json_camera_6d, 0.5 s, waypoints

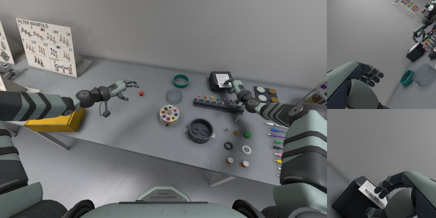R 363 -128 799, -23 -9 97, 1 -100 -9, 27, tips 13 19 104, 20 58 105, 5 59 105, -9 34 55. L -153 -79 667, 47 14 87, -62 75 21, 69, tips 13 1 104, 18 -80 105, 3 -80 105, -11 -80 102. Base. Head 0 55. Camera 1465, 0 -57 -82
{"right": {"position": [0.363, -0.128, 0.799], "rotation": [-0.974, 0.011, -0.228, 0.009, -0.996, -0.088], "gripper": 0.027, "thumb": [0.013, 0.019, 0.104], "index": [0.020, 0.058, 0.105], "middle": [0.005, 0.059, 0.105], "ring": [-0.009, 0.034, 0.055]}, "left": {"position": [-0.153, -0.079, 0.667], "rotation": [0.627, 0.641, -0.443, -0.621, 0.754, 0.212], "gripper": 0.069, "thumb": [0.013, 0.001, 0.104], "index": [0.018, -0.080, 0.105], "middle": [0.003, -0.080, 0.105], "ring": [-0.011, -0.080, 0.102]}, "base": [0.000, 0.000, 0.000], "head": [0.000, 0.960]}

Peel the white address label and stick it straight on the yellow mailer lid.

{"right": {"position": [0.363, -0.135, 0.805], "rotation": [-0.974, 0.011, -0.226, 0.009, -0.996, -0.086], "gripper": 0.026, "thumb": [0.013, 0.019, 0.104], "index": [0.020, 0.057, 0.105], "middle": [0.005, 0.058, 0.105], "ring": [-0.009, 0.033, 0.056]}, "left": {"position": [-0.154, -0.079, 0.667], "rotation": [0.627, 0.640, -0.444, -0.620, 0.755, 0.213], "gripper": 0.069, "thumb": [0.013, 0.002, 0.104], "index": [0.018, -0.080, 0.105], "middle": [0.003, -0.080, 0.105], "ring": [-0.011, -0.080, 0.102]}, "base": [0.000, 0.000, 0.000], "head": [0.000, 0.958]}
